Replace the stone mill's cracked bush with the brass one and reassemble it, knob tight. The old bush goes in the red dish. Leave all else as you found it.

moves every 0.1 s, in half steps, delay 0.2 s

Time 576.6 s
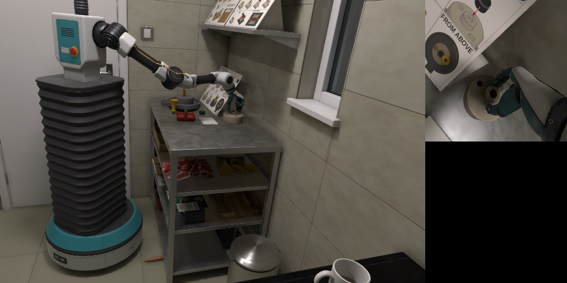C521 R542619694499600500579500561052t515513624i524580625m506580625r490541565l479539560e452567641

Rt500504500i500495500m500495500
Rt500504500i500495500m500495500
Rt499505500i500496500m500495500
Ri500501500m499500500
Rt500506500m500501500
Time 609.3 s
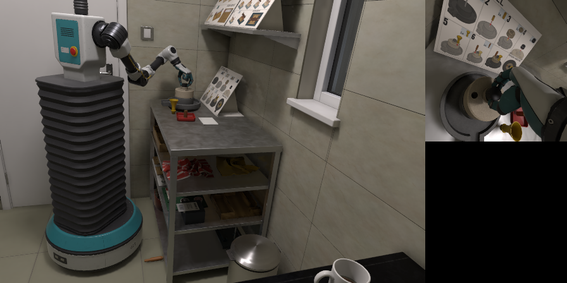C521 R462595749500600500600500496030t515524624i524568625m505569625r490540558l479539553e399578687

R498494499t502513497m500495498l500501499
Rr500501499
Rt502514497m500494498r500502499l500501499
Rt502516496
Rt502519495i498489497m500491497
Rt502515497i499491498m500493498
R498494501500494500500t501506499i499497499m500497499
R498494499500486500500t500499500i500501500m500501500
R498496499500460500500t500497500i500503500m500503500
R498496499500430500500t500496500i500505500m500505500
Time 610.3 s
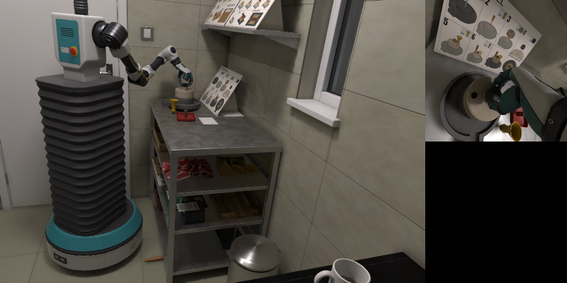C521 R462595749499600500600501497031t515523624i524568625m506569625r490543556l478542551e399578686

R498496499502414499500
R498496499502408499500i500504500r500499501l500499501
R498496499502408499500m500501500r500500503l500498504
R498498499500410500500m500501500r500499505l500499503
R498498499500410500500r500497505l501499505
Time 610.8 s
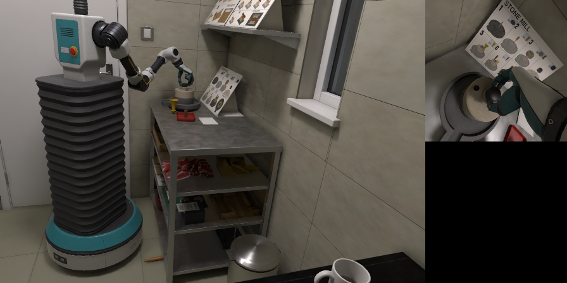C521 R462595749499600500586500551041t515518624i524574625m506574625r490543556l478542551e402584678

R496498499500412500500r500498505
R498496499502440499500r500499505l500500503
Rl500500502
R496496499
Rr500500501l501500501
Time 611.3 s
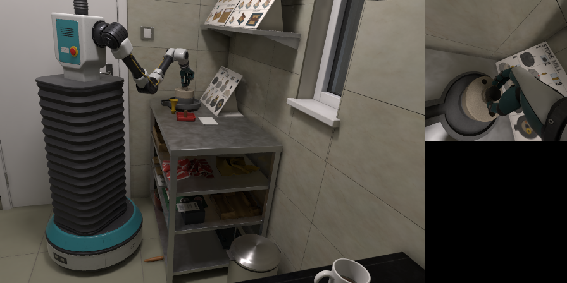C521 R462595749501600500531500595042t515518624i524575625m506575625r490540564l478540557e415585670

Rl501500501
hold
hold
R499498498
hold
R498498499
